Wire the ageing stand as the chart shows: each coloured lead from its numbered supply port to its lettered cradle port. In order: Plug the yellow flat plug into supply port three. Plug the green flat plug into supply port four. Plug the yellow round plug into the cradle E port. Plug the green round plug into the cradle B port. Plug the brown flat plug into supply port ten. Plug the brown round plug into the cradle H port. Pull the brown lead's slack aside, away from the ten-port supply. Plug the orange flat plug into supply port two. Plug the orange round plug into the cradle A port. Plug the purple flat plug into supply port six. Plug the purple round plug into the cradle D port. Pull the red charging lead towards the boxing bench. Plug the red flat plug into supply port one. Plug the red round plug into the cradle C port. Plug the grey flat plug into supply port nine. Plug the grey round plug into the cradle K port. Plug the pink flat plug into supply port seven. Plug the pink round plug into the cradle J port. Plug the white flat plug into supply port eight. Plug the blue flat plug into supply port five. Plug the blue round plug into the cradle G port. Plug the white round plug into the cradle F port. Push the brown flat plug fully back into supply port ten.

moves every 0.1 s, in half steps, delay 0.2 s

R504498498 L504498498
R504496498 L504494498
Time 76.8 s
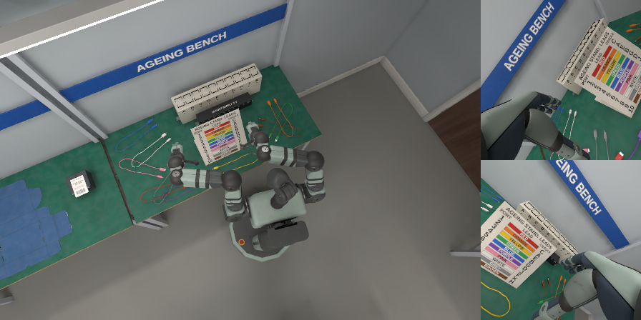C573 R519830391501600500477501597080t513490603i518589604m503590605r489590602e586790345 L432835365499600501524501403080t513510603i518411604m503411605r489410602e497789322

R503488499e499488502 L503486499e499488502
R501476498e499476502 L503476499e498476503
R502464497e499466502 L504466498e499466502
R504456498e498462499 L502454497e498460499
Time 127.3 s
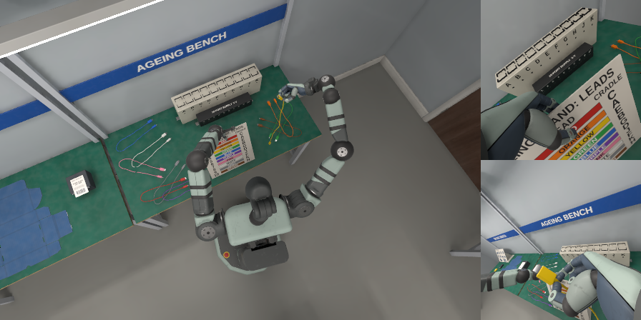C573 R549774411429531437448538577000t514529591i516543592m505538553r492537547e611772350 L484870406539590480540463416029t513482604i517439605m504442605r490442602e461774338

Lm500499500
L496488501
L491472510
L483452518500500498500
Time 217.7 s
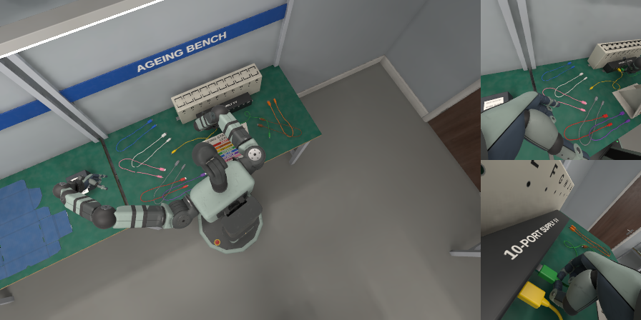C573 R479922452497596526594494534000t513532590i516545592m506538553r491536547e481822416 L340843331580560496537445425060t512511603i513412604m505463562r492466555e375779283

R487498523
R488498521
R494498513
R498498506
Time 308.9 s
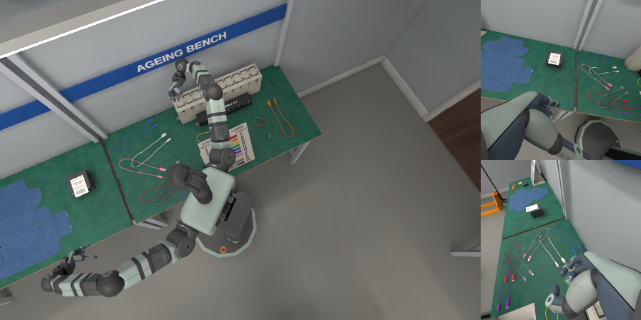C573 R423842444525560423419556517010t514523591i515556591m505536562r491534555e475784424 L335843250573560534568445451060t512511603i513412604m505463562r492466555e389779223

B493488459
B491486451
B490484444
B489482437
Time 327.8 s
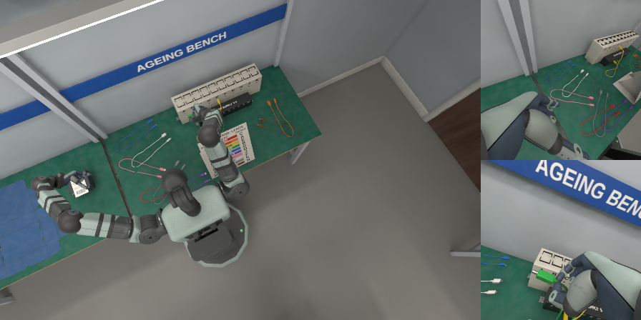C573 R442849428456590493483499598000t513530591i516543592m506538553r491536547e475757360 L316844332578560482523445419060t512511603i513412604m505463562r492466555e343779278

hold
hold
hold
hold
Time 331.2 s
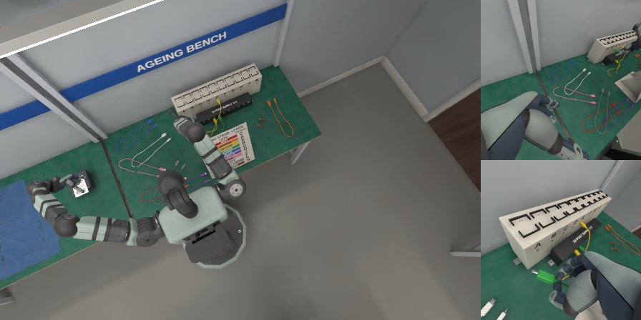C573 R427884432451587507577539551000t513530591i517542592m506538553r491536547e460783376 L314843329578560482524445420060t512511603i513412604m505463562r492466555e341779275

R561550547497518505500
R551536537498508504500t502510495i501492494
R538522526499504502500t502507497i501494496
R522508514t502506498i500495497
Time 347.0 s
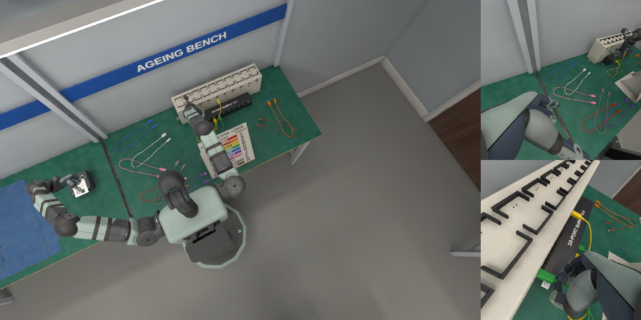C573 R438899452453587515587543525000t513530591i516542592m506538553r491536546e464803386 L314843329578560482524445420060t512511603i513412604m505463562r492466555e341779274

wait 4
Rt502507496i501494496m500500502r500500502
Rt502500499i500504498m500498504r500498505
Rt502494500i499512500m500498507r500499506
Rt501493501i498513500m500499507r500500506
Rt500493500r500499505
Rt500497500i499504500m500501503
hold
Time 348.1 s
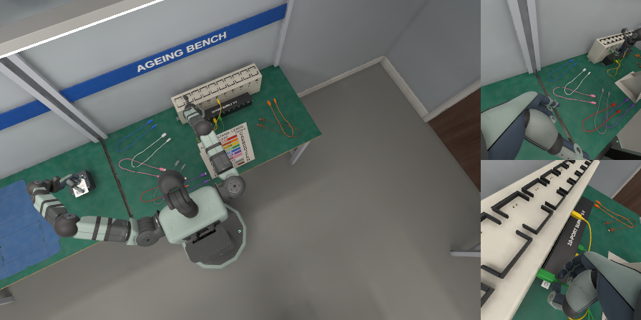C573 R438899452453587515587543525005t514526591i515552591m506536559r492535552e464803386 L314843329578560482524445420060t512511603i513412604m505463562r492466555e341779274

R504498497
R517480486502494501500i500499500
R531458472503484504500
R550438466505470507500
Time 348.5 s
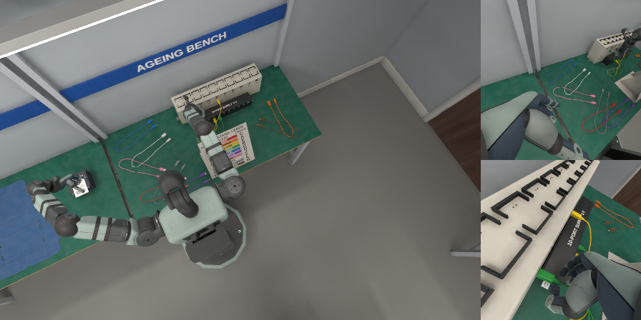C573 R439899452452587514586543526010t514523591i514556591m506536562r492534556e465800386 L314843329578560482524445420060t512511603i513412604m505463562r492466555e341779275

R567426466509454509500
R575424468508444511500
R577430471506440515500
R577436476505438516500
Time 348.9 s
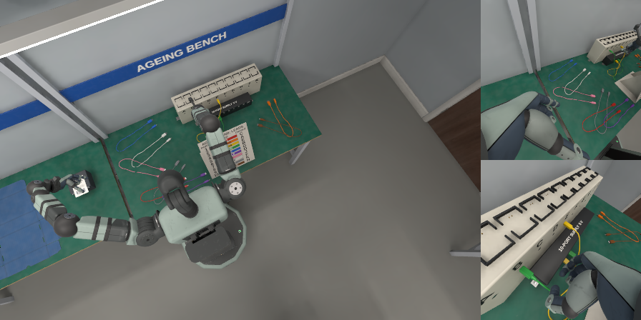C573 R448886446446584507577545546010t514523591i514555591m506536562r492534556e475783384 L314843329578560482524445420060t512511603i513412604m505463562r492466555e341779274

R575440479505438516500
R572442480503438515500
R571444482500436516500
R572444485499436515500
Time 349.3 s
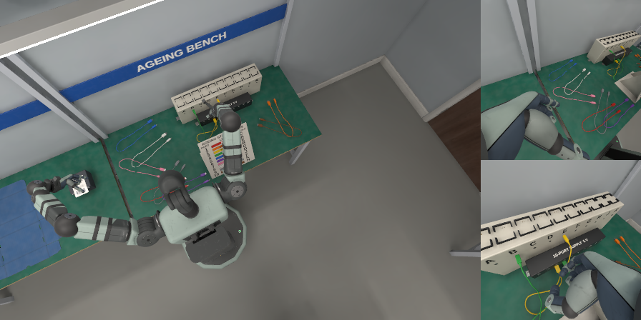C573 R467870439439577480537550578010t514523591i514555591m506537562r492534556e504768379 L314843329578560482524445420060t512511603i513412604m505463562r492466555e341779275

R574446486497436514500
R574446486494438515500
R574446486494438515500
R574448486492440514500
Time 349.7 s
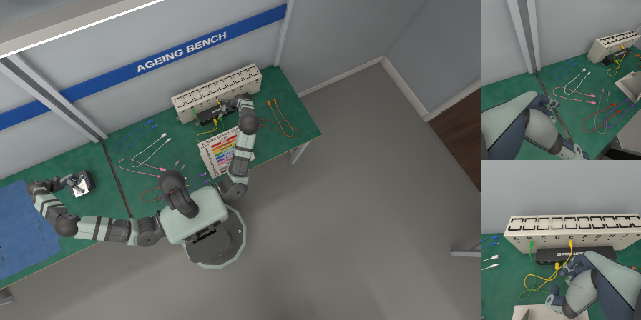C573 R480859435446570454497553585010t514523591i514555591m506537562r492534556e517769378 L314843329578560482524445420060t512511603i513412604m505463562r492466555e341779275

R570452484492446511500
R558462486492460507500
R541472488494474503500
R520484493496486503500
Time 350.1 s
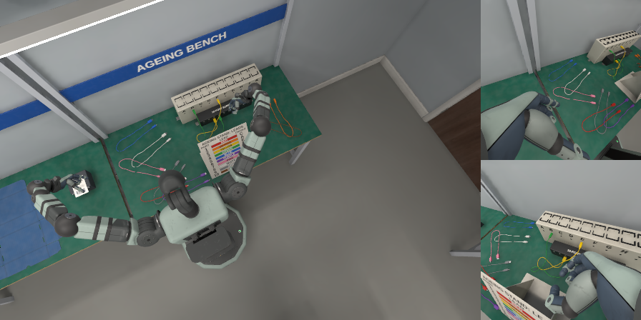C573 R499846431467562429452554569010t514523591i514555591m506537562r492534556e530781380 L314843329578560482524445420060t512511603i513412604m505463562r492466555e341779275

R506494494
R500498496
hold
hold
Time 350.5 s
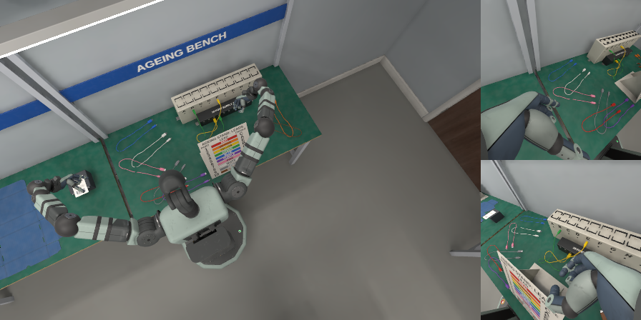C573 R503843430473560424446555563010t514523591i514555591m506537562r492534556e532783380 L314843329578560482524445420060t512511603i513412604m505463562r492466555e341779275

hold
hold
R499498497
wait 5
B501497498
B502492494
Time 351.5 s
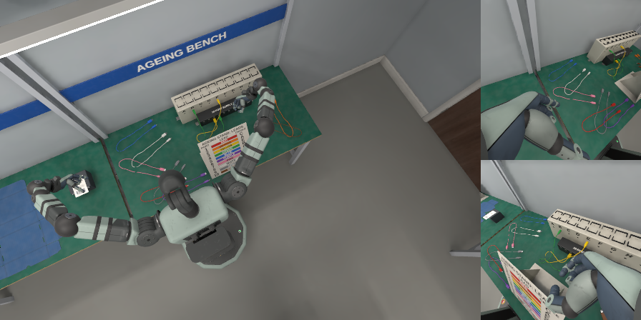C573 R503843430473559424446556563010t514523591i514555591m506537562r492534556e532783380 L314843329578560482524445420060t512511603i513412604m505463562r492466555e341779275

B504485490
B505478485
B507472481
B508466477
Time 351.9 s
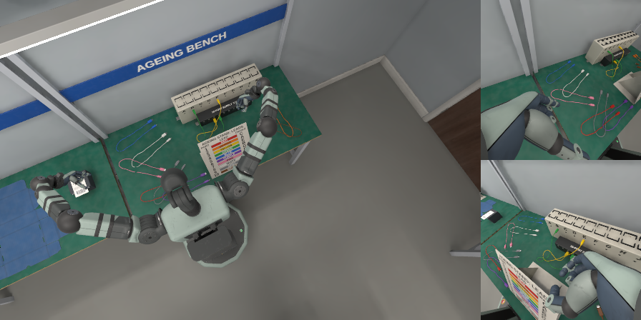C573 R511843433471560425448556565010t514523591i514555591m506537562r492534556e540783382 L320844337578559480521445419060t512511603i513412604m505463562r492466555e345779283

B509460473
B510455469
B511451466
R503500497 B512447463
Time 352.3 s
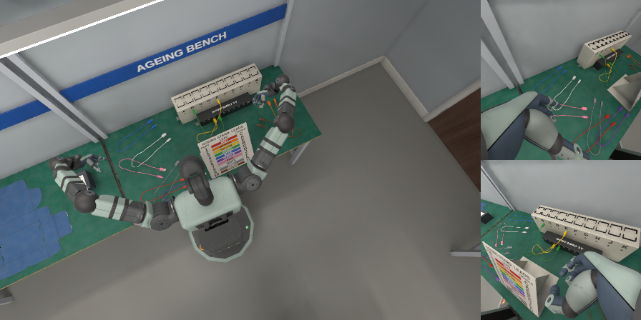C573 R533843439466560427452556568010t514523591i514555591m506537562r492534556e555783386 L336843357576560475516445418060t512511603i513412604m505463562r492466555e355779297

B512443461
B513440459
B514437457
B514435456
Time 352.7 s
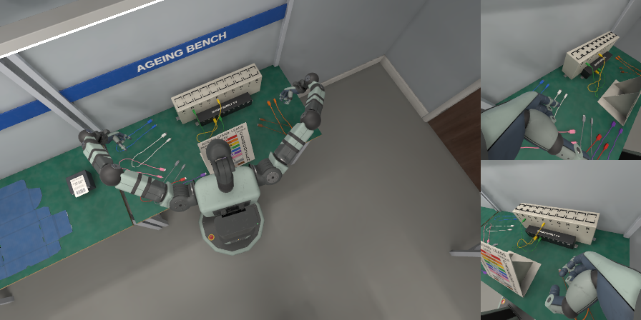C573 R576843446456560433462556574010t514523591i514555591m506537562r492534556e593783390 L369843391572560465505445417060t512511603i513412604m505463562r492466555e383779332

B514434455
B514433454
B514433454
B514434455
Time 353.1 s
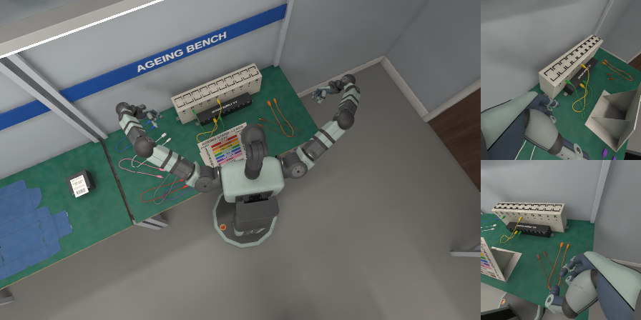C573 R615843448448559438471556578010t514523591i514555591m506537562r492534556e621783390 L404843418567560456494445417060t512511603i513412604m505463562r492466555e406779354

B514436456
B513438457
B513440459
B513443461
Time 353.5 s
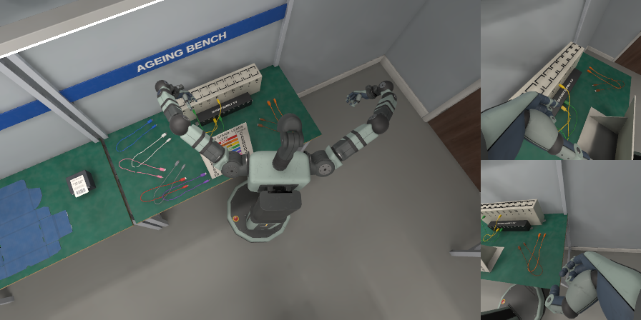C573 R661843443440559446482556581010t514523591i514555591m506537562r492534556e658783385 L447843443560560447483445418060t512511603i513412604m505463562r492466555e440779380

B512447463
B511451466
B510456470
B509461474
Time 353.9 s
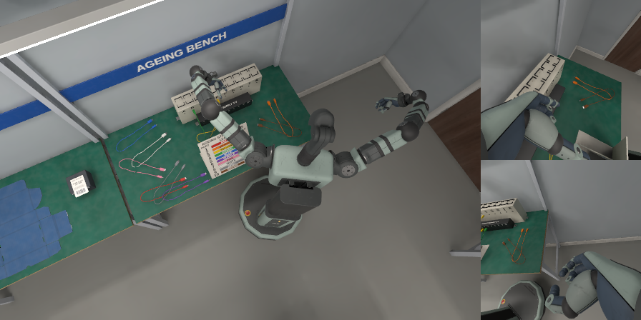C573 R703844433433559455493556583010t514523591i514555591m506537562r492534556e696783375 L491843462553560440472445421060t512511603i513412604m505463562r492466555e480779402

B507467477
B506473481
B505479485
B504485490
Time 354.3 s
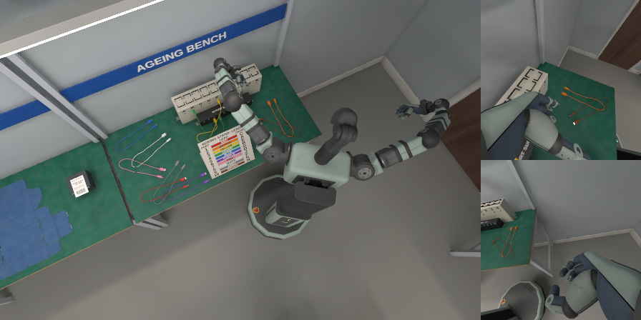C573 R725844425430559460499556583010t514523591i514555591m506537562r492534556e714783368 L516843469548560436467445423060t512511603i513412604m505463562r492466555e500779410

B502491494
hold
hold
hold
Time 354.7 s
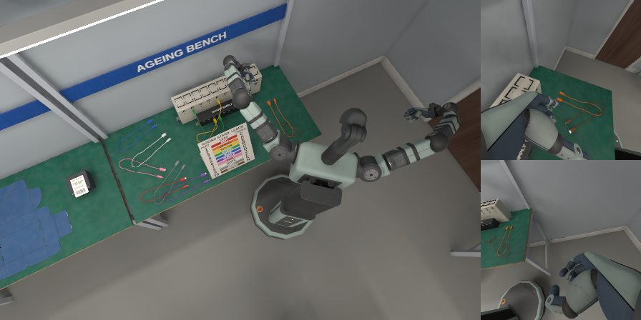C573 R731844423429559461501556583010t514523591i514555591m506537562r492534556e719783365 L523843471547560435465445424060t512511603i513412604m505463562r492466555e506779413

hold
hold
hold
hold
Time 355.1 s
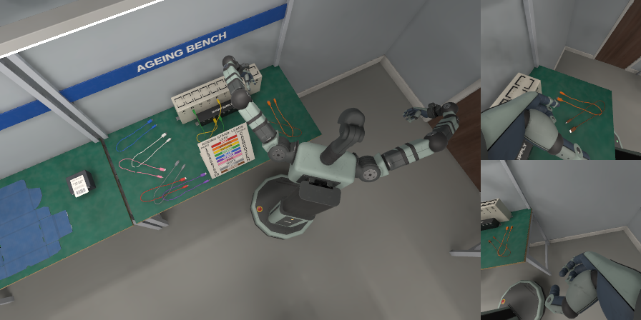C573 R730843423430560461501556583010t514523591i514555591m506537562r492534556e719783365 L522843471547560435465445424060t512511603i513412604m505463562r492466555e506779413

hold
hold
hold
hold
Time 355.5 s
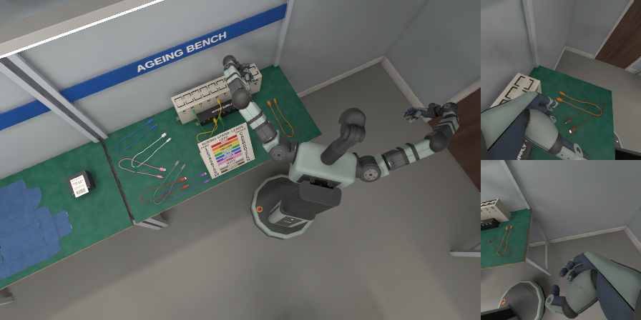C573 R731843423430559461501556583010t514523591i514555591m506537562r492534556e719783365 L522843471547560435465445424060t512511603i513412604m505463562r492466555e506779413

hold
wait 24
L523500511502496500500t501494502i500502501
L547504526502488500500t501491500i500505501
L565510534504474501500t500488495i500508498
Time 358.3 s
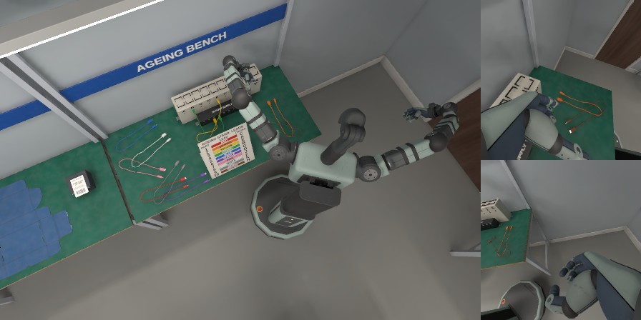C573 R730843423430560461501556583010t514523591i514555591m506537562r492534556e720783365 L524843472548560436466446423059t512510603i513413604m505463562r492466555e507779413

L573518535507460505500t500488489i500510493
L564522520512448506500t500489487i500510489
L547526508512440506500t500490491i500509489
L532528497512438506500t500489495i500509492
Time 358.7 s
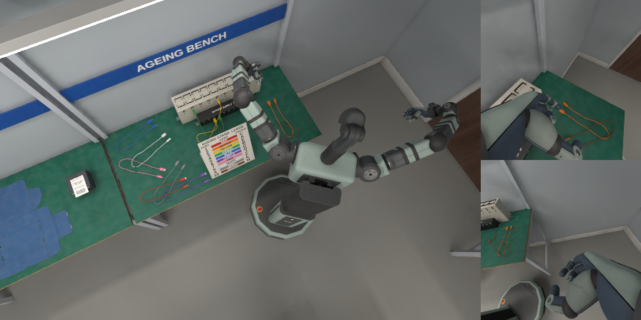C573 R731844423430559461501556583010t514523591i514555591m506537562r492534556e719783365 L540847480562564455490449414037t513494595i513426599m505463562r492466555e507776411

L523530493512440508500t501489498i501509496
L519530492510440510500t501490499i501510499
L516532488508438510500t501492500i501510500
L515532484507438511500t500502500i500501500
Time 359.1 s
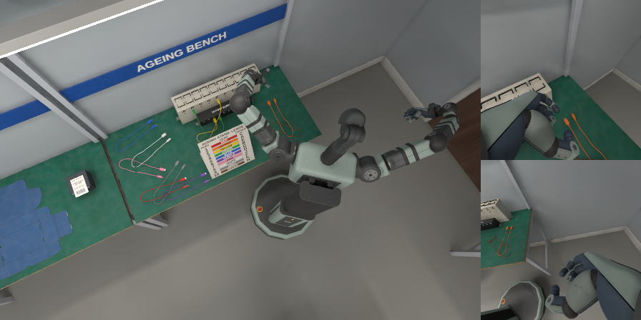C573 R730843422430560461501555583010t514523591i514555591m506537562r492534556e719783365 L546854480571570491533456416018t514482590i514437591m505463562r492466555e504772404

L513532483507438511500t500498499i501505498m500500498r500500498
L510532481505440513500t499506500i500502500m500500501r499500500
L508534480503440514500t500501500i500504501m500500501r500500501
L505536478501438512500t501498500
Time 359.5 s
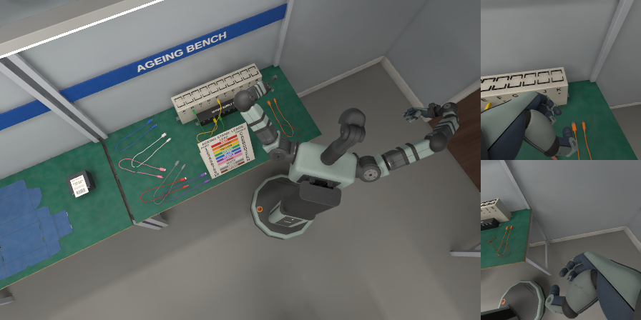C573 R731843423430559461501556583010t514523591i514555591m506537562r492534556e720783365 L549862478560576526571464440014t514480590i514443590m505463561r492466554e513767408

L505538478501438512500t501496500i500501500
L505538476499438513500t500496500
L504540472497438513500t500495498i501506497m500500499r500500499
L502540473496438511500t499500500i500501500m501500500r499500500
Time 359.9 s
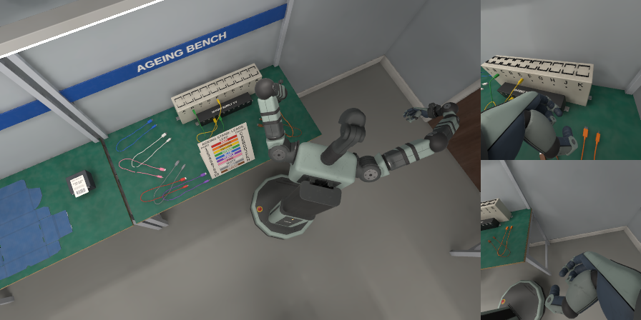C573 R731844423430559461501556583010t514523591i514555591m506537562r492534556e719783365 L550870474534581548594473479011t514478590i514444592m505463562r492466556e539766421

L500540471494438512500t500499500i500501500m501500500
L497544470492438510500t500501501i499497501m500500501
L497546470492438510500
L497548470492438508500r501500500
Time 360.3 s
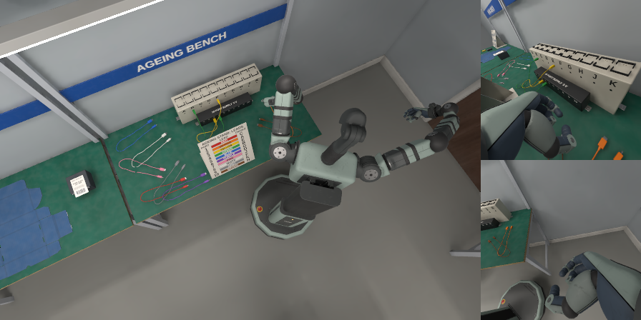C573 R731843423430559461501555583010t514523591i514555591m506537562r492534556e719783365 L550878469506584554596480519009t514476590i515446591m506463562r491466556e555773428

L499552467490440508500
L498558466489440507500
L497562462489440505500
L497574458488442503500
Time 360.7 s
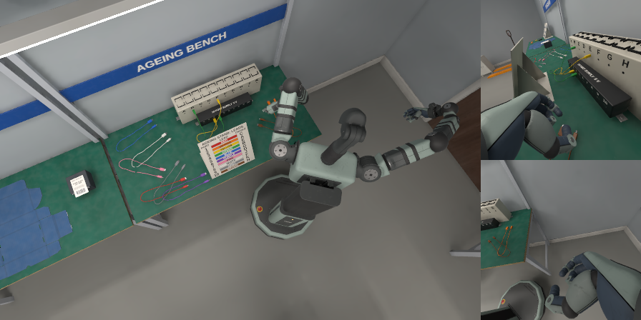C573 R731843423430559461501556583010t514523591i514555591m506537562r492534556e719783365 L549892461474587541574490567010t514477590i514445591m505463563r492466556e566791436

L496584456488444503500
L498586455490456500500
L501584461494472499500
L502568471496482499500
